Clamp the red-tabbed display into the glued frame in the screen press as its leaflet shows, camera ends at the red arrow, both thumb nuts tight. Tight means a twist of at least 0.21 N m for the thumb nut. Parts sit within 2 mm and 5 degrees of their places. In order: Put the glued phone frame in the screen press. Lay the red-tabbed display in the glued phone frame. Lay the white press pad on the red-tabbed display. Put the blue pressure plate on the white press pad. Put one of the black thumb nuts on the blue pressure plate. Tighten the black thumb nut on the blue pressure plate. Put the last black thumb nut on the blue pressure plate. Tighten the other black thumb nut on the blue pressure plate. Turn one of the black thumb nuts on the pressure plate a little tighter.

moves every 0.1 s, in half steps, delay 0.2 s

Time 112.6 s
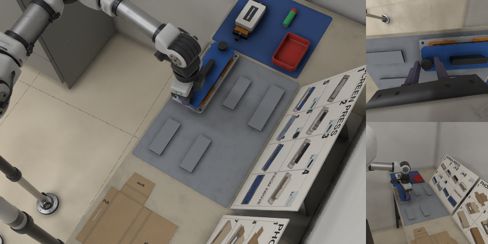C565 R485810413501600500539500592036e409740463

R500500500500392500500
R500502500500388500500
R500500500500388500500
R500500500500388500500
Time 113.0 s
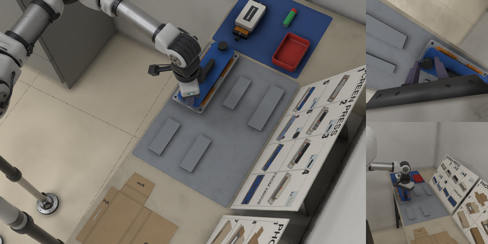C565 R485810413501600500462500592036e409740463

R500500500500388500500e502506500
R500500500498388500500
R500500500498388500500
R500502500500388500500
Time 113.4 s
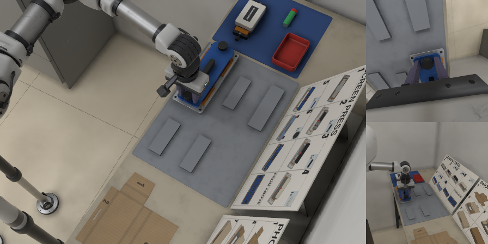C565 R485809413500600500406500534036e409741463

R502498500500388500500
R500498500500388500500
R500500500500388500500
R500500500500388500500
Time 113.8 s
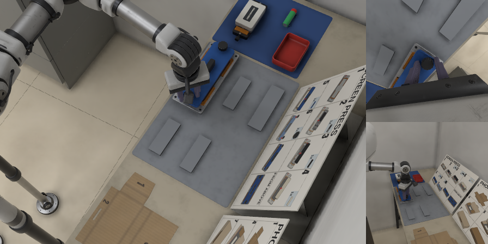C565 R485810413500600500407500463036e409741463

R500500500500388500500
R500500500500388500500
R500500500500388500500e502506498
R500500500500388500500
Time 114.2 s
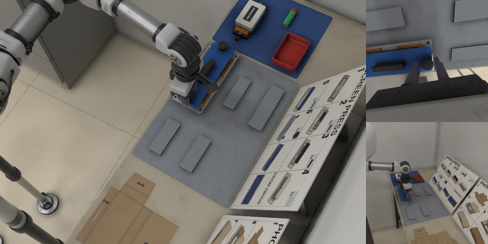C565 R485809413500600500466500406036e409740463

R500500500500388500500
R500498500500388500500
R500500500500388500500
R500500500500388500500
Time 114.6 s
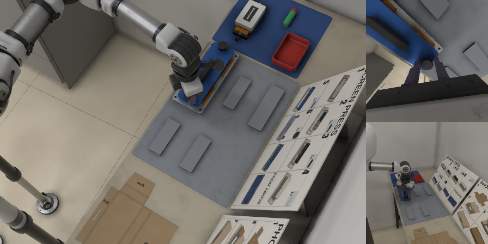C565 R485809413500600500546500411036e409741463

R500500500500392500500e500506500
R500500500500418500500
R500500500500446500500
R500500500500460500500
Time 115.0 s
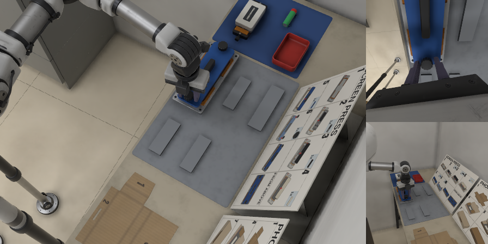C565 R485809413501600500596499474036e409741463

R500500500500464500500
R500500500500464500500
R500500500500460500500
R500500500500438500500
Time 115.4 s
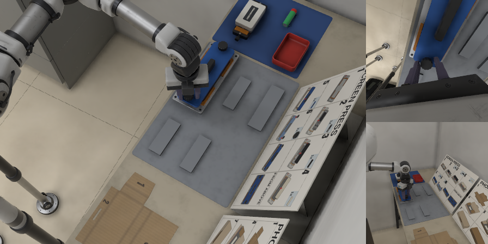C565 R485809413501600500600499509036e409741463

R500500500500422500485
R500500500500446502500
R500500500500488502500
R500500500500538500500
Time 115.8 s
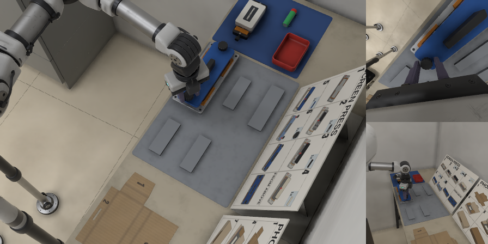C565 R485809413501600500587499550036e409740463

R500500500500578500500
R500500500500600498500
R500500500500608498500e498508502
R502500500500612500500
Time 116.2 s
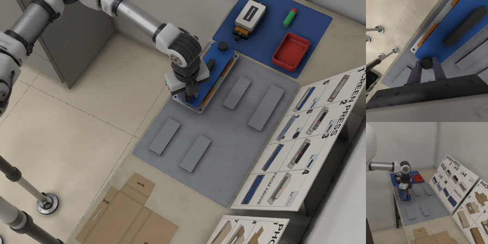C565 R485809413500600500595500531028e409740462

R502500500500612500490
R502500500500612500500
R502500500500612500500
R502500500500612500500
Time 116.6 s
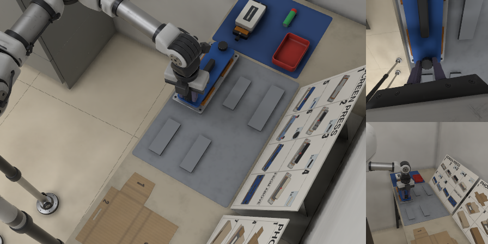C565 R485809413500600500588500452028e409741463

R502500500500612500500
R502500500498614500500
R502500500498614500500
R502500498498612500500
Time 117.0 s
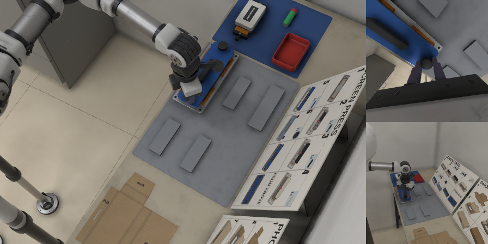C565 R485809413500600500524500403027e409740463

R502500498498612500500
R502500498498612500500
R502500498498612500500
R502500498498612500500e500508500
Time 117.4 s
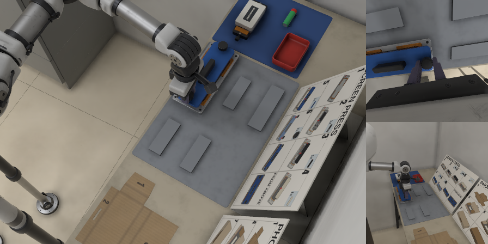C565 R485809414500600501444501417027e409740463

R502500498498612500500
R502500498498612500500
R500500498500612500500
R500500498500612500500
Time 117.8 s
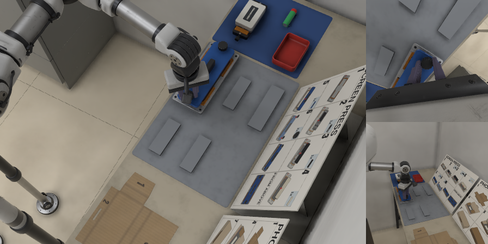C565 R485810414501600500401501486027e409741463

R500500498500614500500
R500500498500614500500
R500500498500612500500
R500500498500612500500
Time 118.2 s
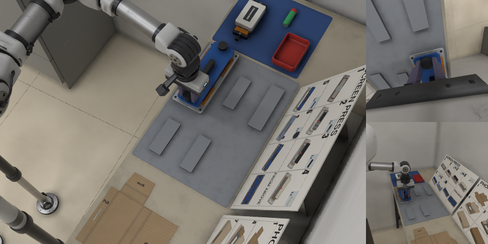C565 R485810414501600500423500564027e409740463

R500500500500612500500
R500502500500606500500
R500502500500592500515
R500500500500556500509
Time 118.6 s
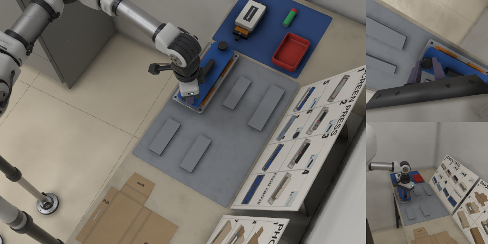C565 R485810413501600500496500600027e409740463

R500500500500522500500
hold
hold
hold
